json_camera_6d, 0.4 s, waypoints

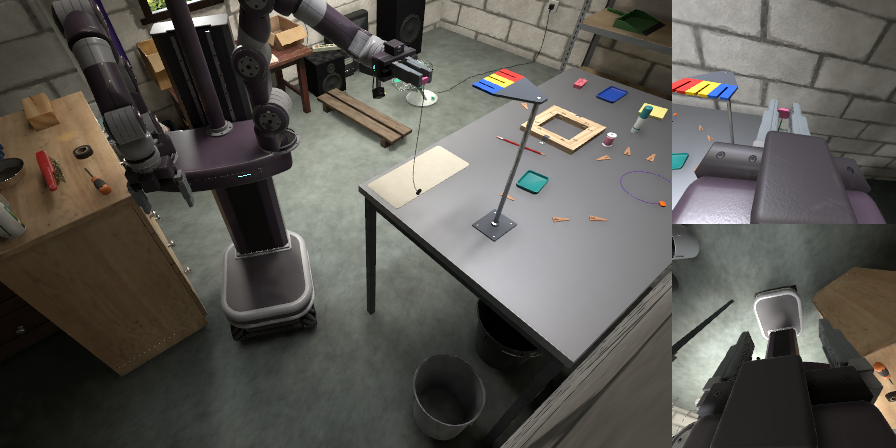R -413 -50 938, 7 67 74, -98 17 -7, 94. L 189 -322 837, 56 58 -59, -83 45 -34, 18. Base. Camera 838, -7 -67 -74
{"right": {"position": [-0.413, -0.050, 0.938], "rotation": [0.174, 0.718, -0.673, -0.982, 0.175, -0.068], "gripper": 0.094}, "left": {"position": [0.189, -0.322, 0.837], "rotation": [-0.068, -0.679, -0.731, -0.826, 0.449, -0.341], "gripper": 0.018}, "base": [0.000, 0.000, 0.000]}

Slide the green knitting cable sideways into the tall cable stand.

{"right": {"position": [-0.412, -0.050, 0.937], "rotation": [0.174, 0.718, -0.674, -0.982, 0.175, -0.067], "gripper": 0.094}, "left": {"position": [0.189, -0.323, 0.837], "rotation": [-0.068, -0.680, -0.731, -0.826, 0.449, -0.341], "gripper": 0.010}, "base": [0.000, 0.000, 0.000]}
